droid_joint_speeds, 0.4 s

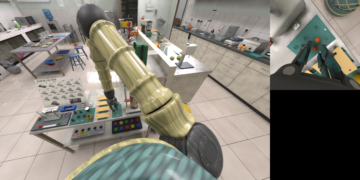R joints 122 -1 -2 113 13 -10 -13, 642 -234 47, -1 -1 -100, 0 100 -1, 28. Torso joints 710. Base. Head -41 44. Camera 113 -54 803, 55 -47 -69, -65 -76 0

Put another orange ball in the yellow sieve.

[-0.06, 0.01, 0.00, -0.03, 0.00, 0.03, 0.00, 0.75, 0.000, 0.000, 0.000, 0.000, 0.00, 0.00]
